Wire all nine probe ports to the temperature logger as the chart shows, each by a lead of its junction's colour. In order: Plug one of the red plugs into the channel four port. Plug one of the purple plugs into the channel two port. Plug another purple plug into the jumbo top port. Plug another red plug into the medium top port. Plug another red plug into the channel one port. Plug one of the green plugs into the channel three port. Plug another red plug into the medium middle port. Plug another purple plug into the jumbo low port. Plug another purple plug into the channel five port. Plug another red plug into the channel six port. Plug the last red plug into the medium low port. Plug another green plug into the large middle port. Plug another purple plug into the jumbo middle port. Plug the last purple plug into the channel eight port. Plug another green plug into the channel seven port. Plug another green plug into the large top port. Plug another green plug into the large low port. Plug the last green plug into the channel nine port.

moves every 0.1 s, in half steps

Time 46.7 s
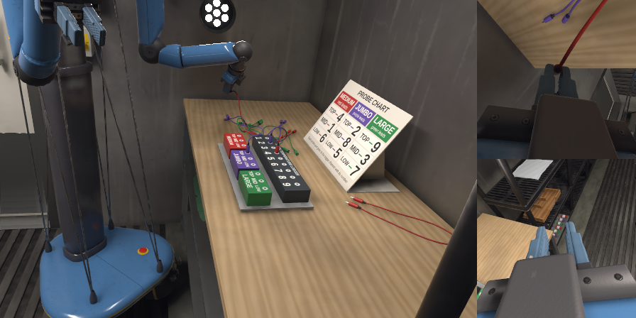C526 R447528401557536427421500438027e379565487 L504604615486580559450546426010e433565583

L522440433492488440500
L522454421484488440500
L524466413480486440500
L525480406475486443500
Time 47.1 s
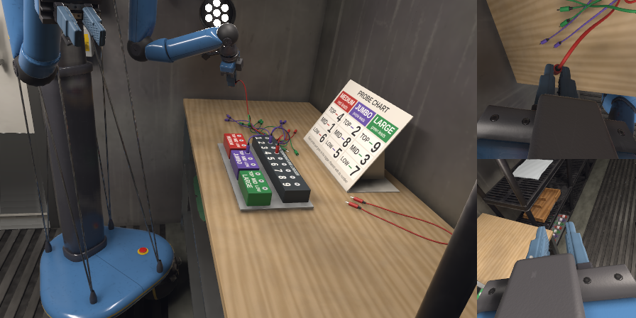C526 R447528401557536427421500438027e379565487 L509593599518584551481554418010e423564586

L524492401469488446500
L523504399467488450500
L523518399463488454500
L520538406461490460500
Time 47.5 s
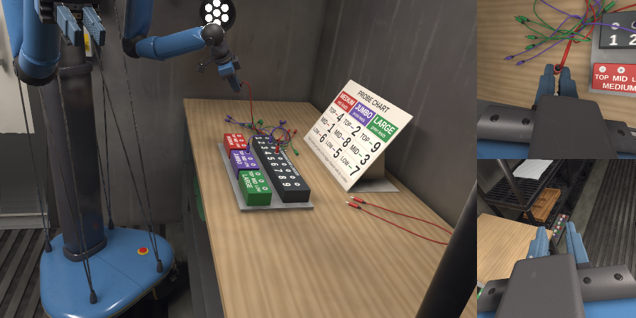C526 R446528401557536427421500438027e379565487 L514593577545582534507535407010e418563592

L517554417461492464500
L512566440465494471500
L507572464469496478500
L504570479476498486500
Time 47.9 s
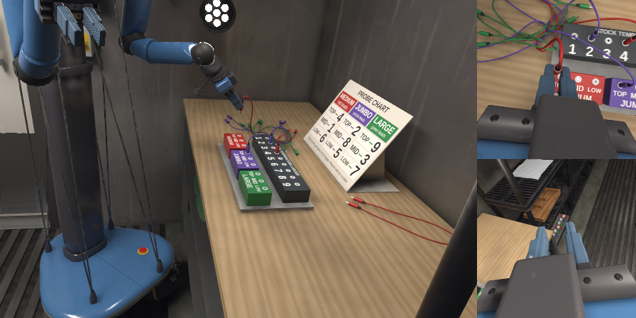C526 R447528401557536427421500438027e379565487 L517607564561577517518508402010e413562597

L502562487483498491500
L501550493
L501536497
L502520499
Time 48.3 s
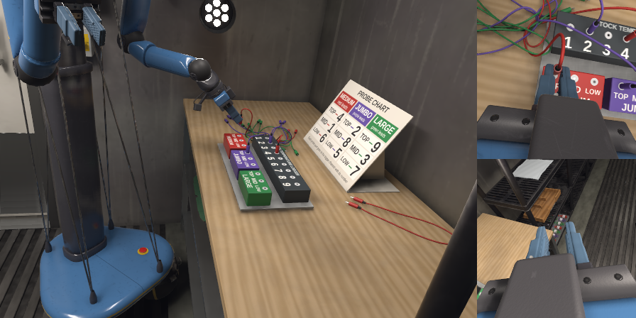C526 R446528401557536427421500438027e379565487 L517618563564576513519500402010e412561597

L500506500
hold
hold
hold
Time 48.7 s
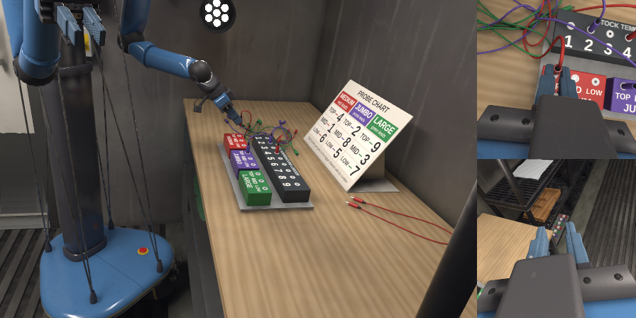C526 R447528401557536427421500438027e379565487 L517619563564576512519500402010e413561597

L500502500
L499510498
L499518498
L499522498
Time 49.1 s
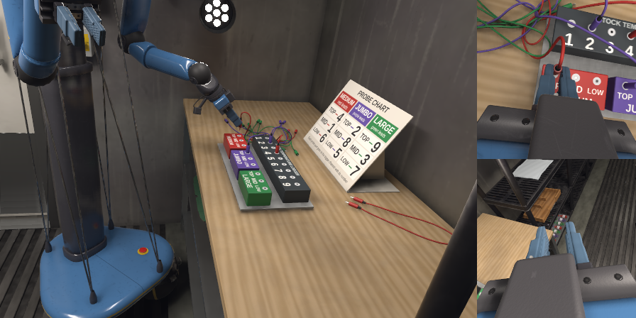C526 R447528401557536427421500438027e379565487 L517621562564576513519500402010e413562597

L500520500
L500518500
L498516501
L500512500
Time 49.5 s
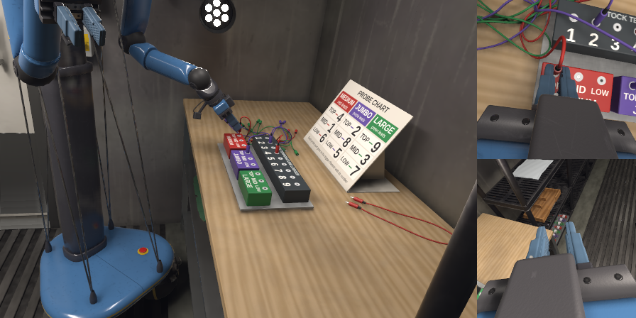C526 R447528401557536427421500438027e379565487 L517625562564576513519500402010e414562596

L500510500
hold
hold
hold
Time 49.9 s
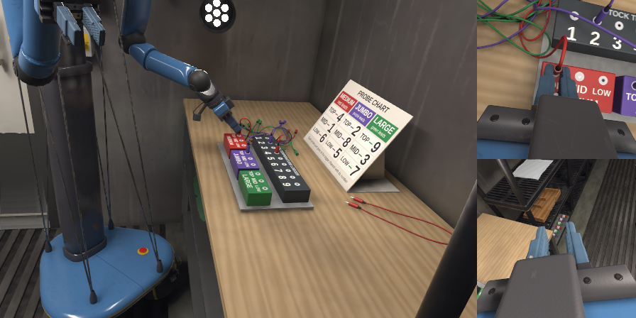C526 R446528401557536427421500438027e379565487 L517626562565575513519500402011e414562596

L498510501
L497518502
L493526504500500504500
L488528507502500508500
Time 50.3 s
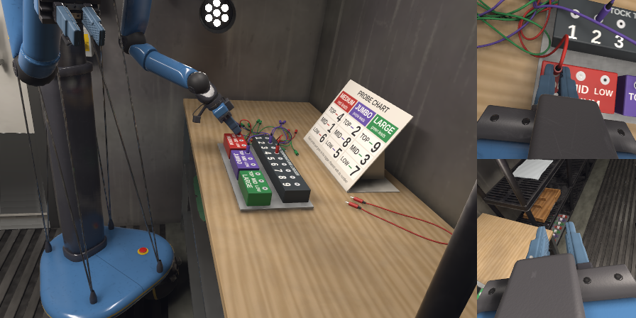C526 R446528401557536427421500438027e379565487 L517628562565575512518500402011e414562596

L487530510503500510500
L487526510
L489524509501498511500
L489522509501498511500
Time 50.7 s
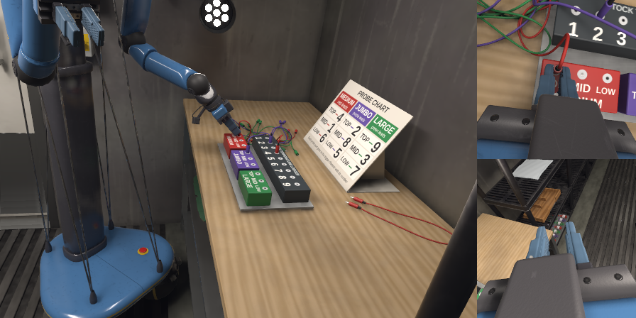C526 R446528401557536427421500438027e379565487 L517629562565575512518501402011e414562596

L496514505499498507500
L501504502499498503500
L503502501498498501500
hold
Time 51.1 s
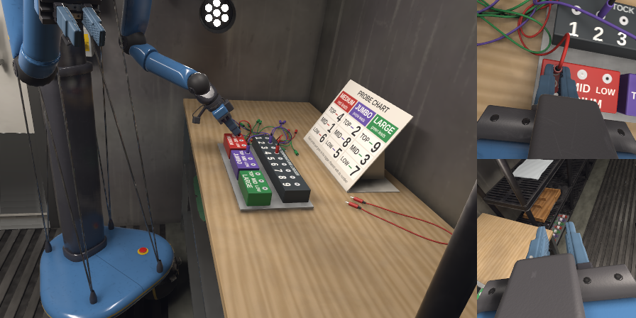C526 R446528401557536427421500438027e379565487 L517629562564576512518500402011e414562596

L501502502500500500500
hold
L501502502500500500516
hold
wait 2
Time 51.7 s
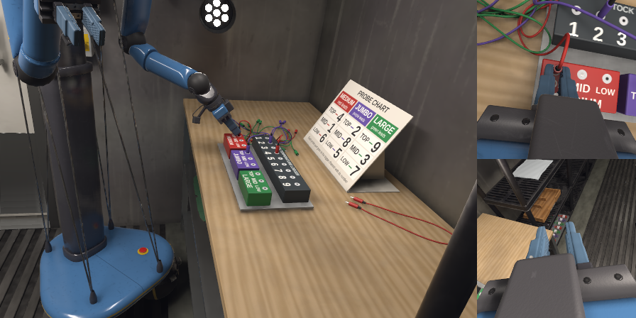C526 R446528401557536427421500438027e379565487 L517629562564576512518500402016e414562596

hold
hold
L497496499
L485482497
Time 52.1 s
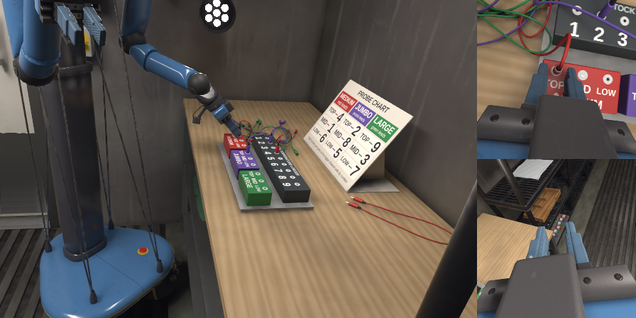C526 R447528401557536427421500438027e379565487 L517629562564576512518500402027e414562596

L474464494
L479450496502500499500
L491440500504504500500
L500426504513510502500
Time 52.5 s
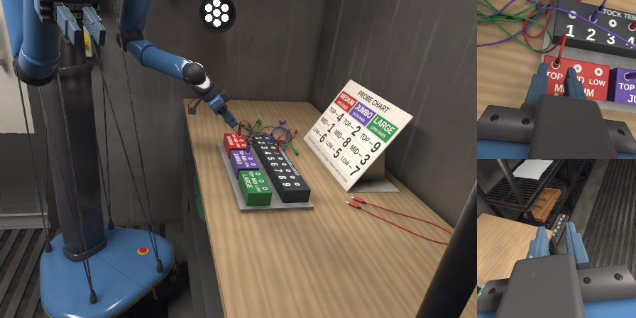C526 R446528401557536427421500438027e379565487 L513619562564575512517502401027e411560600

L507412505523516503500
L513404506531524503500
L519400510537528504500
L524400514541530507500
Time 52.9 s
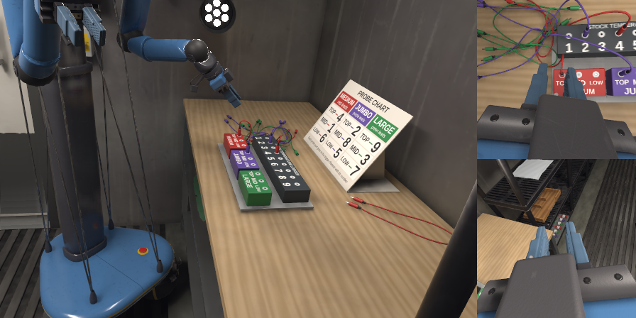C526 R447528401557536427421500438027e379565487 L515598563565574518500523403027e412561599

L529404515542532509500
L535410517543532510500
L541416520545532511500
L548422523546532513500
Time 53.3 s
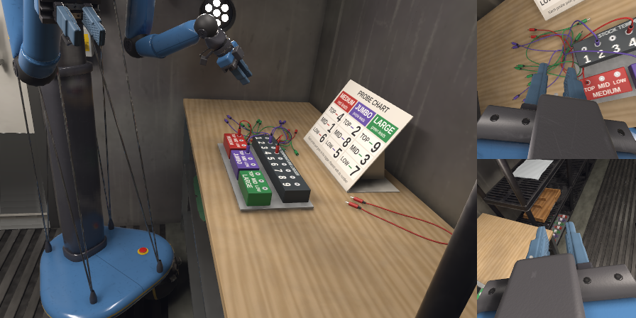C526 R446528401557536427421500438027e379565487 L522578567565572525474552418027e421564592

L553426525546532516500
L560434528547534517500
L566442531548534519500
L574452536546532520500
